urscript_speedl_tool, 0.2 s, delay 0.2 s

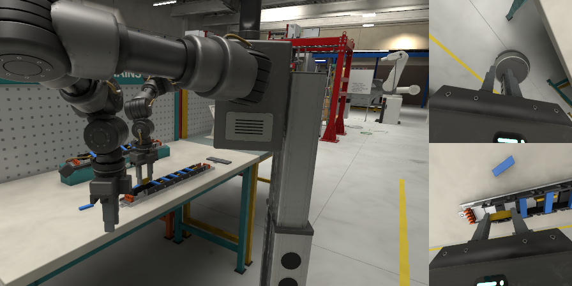R -266 407 1027, 0 100 0, 56 -1 83, 43. L -223 331 561, -1 100 0, -6 0 100, 22. Base. Camera 476, 1 23 97, 100 -4 0

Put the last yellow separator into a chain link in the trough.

speedl(in_tool([-0.002, 0.000, 0.004, 0.00, 0.00, 0.00]), a=5) # right
rq_move(175) # right
speedl(in_tool([0.000, 0.000, 0.000, 0.00, 0.00, 0.00]), a=5) # left
rq_move(203) # left
set_base([0.000, 0.000, 0.00])
